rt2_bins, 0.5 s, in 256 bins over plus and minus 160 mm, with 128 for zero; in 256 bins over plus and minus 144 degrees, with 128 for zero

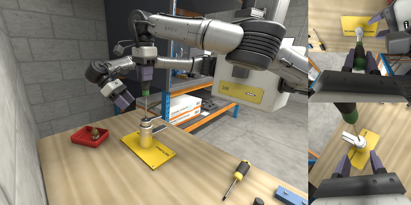R 587 -184 209, -50 50 -71, 71 71 0, 52. L 537 -128 323, -2 0 -100, -2 -100 0, 28. Base. Camera 804 343 426, -52 -78 -36, -84 55 2

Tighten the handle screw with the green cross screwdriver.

0 128 128 128 128 128 128 113 126 125 131 128 128 88 255 128 128 128
